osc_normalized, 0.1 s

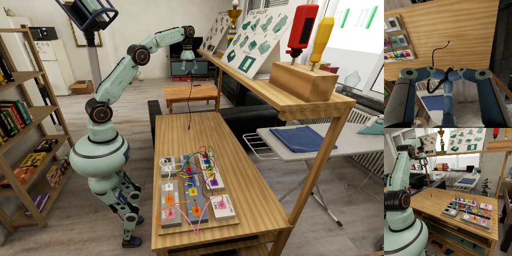R 523 265 1285, 1 -4 -100, 63 78 -2, 8, tips 0 -14 132, 8 4 131, -11 7 132. Base. Camera 358 -978 1580, 13 86 -50, 99 -15 0

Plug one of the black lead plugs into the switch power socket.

[0.000, 0.000, 0.000, 0.000, 0.000, 0.000, 1.00, 0.000, 0.000, 0.000, 0.000, 0.000, 0.000, 0.000, 0.000, 0.000, 0.000, 0.000, 0.000]
